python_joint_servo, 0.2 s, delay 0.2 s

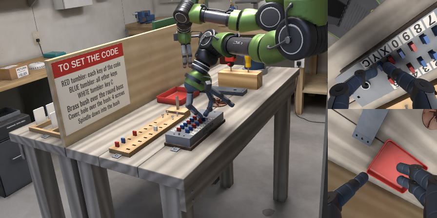R joints 14 -1 103 -34 -80 -121, 465 -380 150, 0 0 -100, -29 96 0, 45, tips 0 -31 145, 12 30 146, -12 30 146. L joints -46 -8 96 -37 -82 -104, 350 26 65, -8 3 -100, 88 47 -6, 51, tips 0 9 145, 12 -103 128, -12 -14 145. Torso joints 776. Base. Camera 197 1098 490, 24 -91 -34, -97 -22 -10
right.servo_j([0.246, -0.016, 1.791, -0.593, -1.400, -2.120])
right.gripper.move(0.045)
right.move_thumb(0.000, -0.031, 0.145)
right.move_index(0.012, 0.030, 0.146)
right.move_middle(-0.012, 0.030, 0.146)
left.servo_j([-0.808, -0.145, 1.682, -0.638, -1.430, -1.811])
left.gripper.move(0.051)
left.move_thumb(0.000, 0.009, 0.145)
left.move_index(0.012, -0.103, 0.128)
left.move_middle(-0.012, -0.014, 0.145)
torso.move(0.776)
base.move(0.000, 0.000, 0.000)

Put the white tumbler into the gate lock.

right.servo_j([0.246, -0.015, 1.789, -0.593, -1.400, -2.120])
right.move_thumb(0.000, -0.032, 0.145)
right.move_index(0.012, 0.031, 0.146)
right.move_middle(-0.012, 0.031, 0.146)
left.servo_j([-0.692, -0.072, 1.658, -0.620, -1.401, -1.935])
left.gripper.move(0.054)
left.move_thumb(0.000, 0.012, 0.146)
left.move_middle(-0.012, -0.015, 0.146)
